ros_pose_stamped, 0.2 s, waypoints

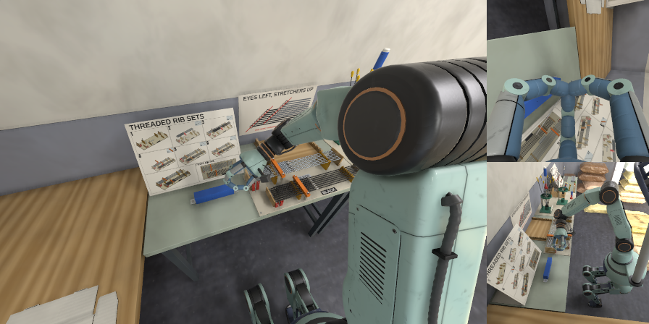R 413 135 156, -12 83 -54, 62 49 61, 0, tips 0 -6 133, 6 4 133, -7 4 132. Base. Head -18 45. Camera 86 185 586, 67 -22 -71, -31 -95 0
pose: {position: {x: 0.4127, y: 0.1353, z: 0.1561}, orientation: {x: -0.264, y: -0.837, z: -0.433, w: 0.207}}
gripper: {position: 0.0000}
thumb: {thumb_x: 0.0000, thumb_y: -0.0059, thumb_z: 0.1327}
index: {index_x: 0.0057, index_y: 0.0040, index_z: 0.1330}
middle: {middle_x: -0.0069, middle_y: 0.0042, middle_z: 0.1324}
base: {forward: 0.0000, left: 0.0000, turn_left: 0.000}
head: {pan: -0.314, tilt: 0.785}

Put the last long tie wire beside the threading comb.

pose: {position: {x: 0.3970, y: 0.1050, z: 0.1441}, orientation: {x: -0.181, y: -0.893, z: -0.380, w: 0.158}}
thumb: {thumb_x: 0.0000, thumb_y: -0.0027, thumb_z: 0.1306}
index: {index_x: 0.0020, index_y: 0.0013, index_z: 0.1298}
middle: {middle_x: -0.0039, middle_y: 0.0022, middle_z: 0.1301}
head: {pan: -0.313, tilt: 0.785}
